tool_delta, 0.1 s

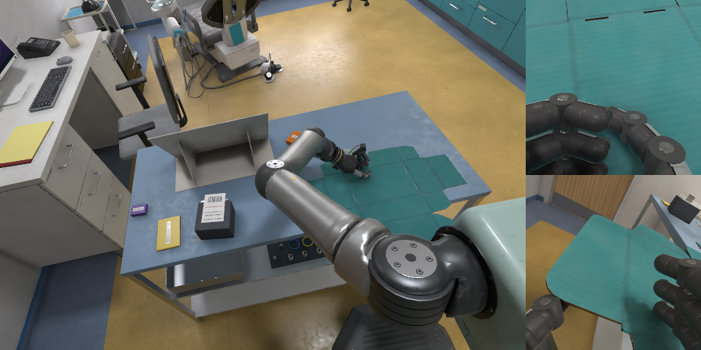R 456 883 314, -96 22 -16, -25 -50 83, 69, tips 0 -45 145, 23 42 146, 0 42 146, -23 43 146. L 280 875 659, 76 64 -4, -10 6 -99, 0, tips 0 -1 145, 23 -11 108, 0 -11 108, -23 -11 108. Base. Camera 893, -10 78 61, 99 13 0

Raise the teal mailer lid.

R501506498500498518501t500500500i500500500m500500500r500500500 L490501508500498499500t500503503i500500500m500500500r500500500 B500500500
